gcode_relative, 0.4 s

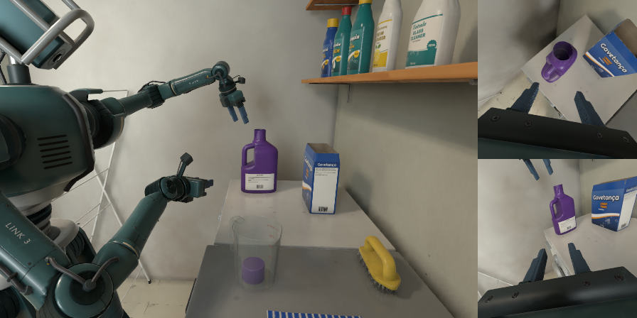R 378 226 175, 33 93 -20, 94 -33 0, 42. L 478 547 335, 34 25 -91, 59 -81 0, 70. Camera 539 -595 474, -6 96 -26, 100 6 0

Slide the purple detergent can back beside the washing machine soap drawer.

M2
